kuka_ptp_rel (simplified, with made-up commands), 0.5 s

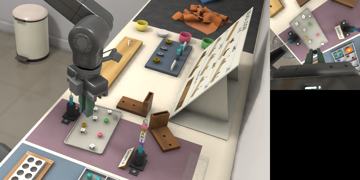R joints 3 42 77 0 61 -62, 601 -90 936, 0 0 -100, 86 -51 0, 14. Torso joints 442. Camera 849 -772 1571, -14 78 -61, 96 26 11

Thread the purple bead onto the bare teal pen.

PTP_REL {A1 -2.58, A2 -4.69, A3 -5.25, A4 -0.07, A5 9.93, A6 -14.04}
GRIP(9.3)
